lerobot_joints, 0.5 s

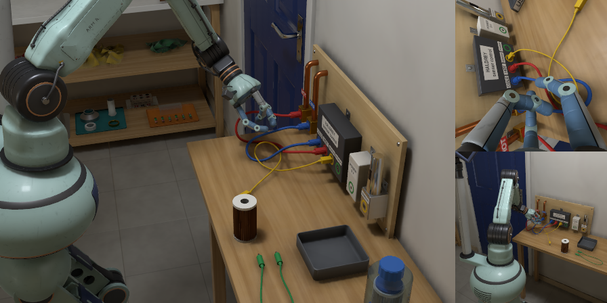R joints -17 38 105 101 -53 152, 541 -26 119, 37 -68 -63, -15 62 -77, 24, tips 0 26 111, 14 8 147, -15 9 147. Torso joints 277. Base. Camera -37 -1307 920, 28 80 -53, 93 -35 -3
{"j1.pos": -17.1, "j2.pos": 37.8, "j3.pos": 105.5, "j4.pos": 101.2, "j5.pos": -53.4, "j6.pos": 152.4, "grip.pos": 17, "thumb_x.pos": 0.0, "thumb_y.pos": 25.8, "thumb_z.pos": 110.9, "index_x.pos": 14.3, "index_y.pos": 8.1, "index_z.pos": 147.1, "middle_x.pos": -15.0, "middle_y.pos": 8.6, "middle_z.pos": 147.0, "t1.pos": 277.2, "forward.pos": 0.0, "left.pos": 0.0, "turn_left.pos": 0.0}

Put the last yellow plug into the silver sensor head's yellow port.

{"j1.pos": -11.0, "j2.pos": 42.1, "j3.pos": 93.2, "j4.pos": 127.1, "j5.pos": -67.4, "j6.pos": 153.3, "grip.pos": 17, "thumb_x.pos": 0.0, "thumb_y.pos": 25.7, "thumb_z.pos": 111.0, "index_x.pos": 14.4, "index_y.pos": 7.6, "index_z.pos": 147.2, "middle_x.pos": -15.0, "middle_y.pos": 8.8, "middle_z.pos": 146.9, "t1.pos": 277.2, "forward.pos": 0.0, "left.pos": 0.0, "turn_left.pos": 0.0}
